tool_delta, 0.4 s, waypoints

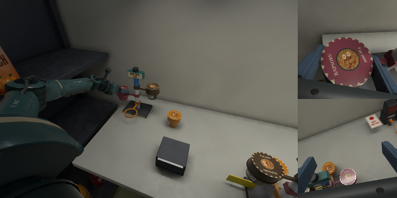R 542 137 75, 42 57 71, 86 0 -51, 110. L -163 448 719, 53 56 63, 77 -1 -64, 74. Base. Head 35 36. Camera 1432, 0 59 81, 100 0 0

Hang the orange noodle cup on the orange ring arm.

R500500500 L500499500500500500522 B500500500
